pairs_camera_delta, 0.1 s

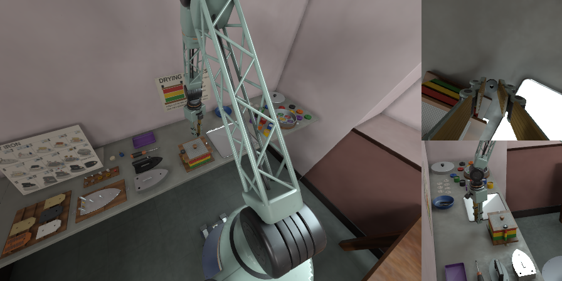R -100 -55 1045, 0 66 76, 71 -53 46, 29. Base. Head -28 49. Camera 839, 0 -66 -75

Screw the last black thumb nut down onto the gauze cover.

position x=+4 y=-10 z=-22 rotation rx=-0.5 ry=-13.1 rz=-14.9 grip=-9 | base forward=+0 left=+0 turn_left=+0.0 | head pan=+0.1 tilt=-0.1
